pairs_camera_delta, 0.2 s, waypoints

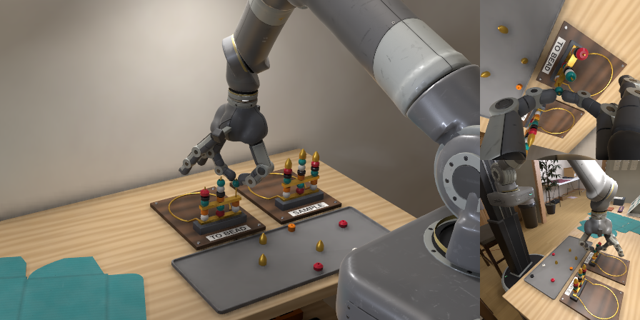R -8 43 1508, -7 89 44, -85 -29 44, 8, tips 0 -18 158, 30 111 168, 0 13 160, -30 109 168. Camera 782, 3 -91 -42

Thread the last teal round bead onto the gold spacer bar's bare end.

position x=-1 y=+19 z=+9 rotation rx=+0.1 ry=+0.0 rz=+0.1 grip=-5 thumb thumb_x=+0 thumb_y=+2 thumb_z=-1 index index_x=+0 index_y=-2 index_z=+1 middle middle_x=+0 middle_y=-3 middle_z=-2 ring ring_x=+0 ring_y=-1 ring_z=+1
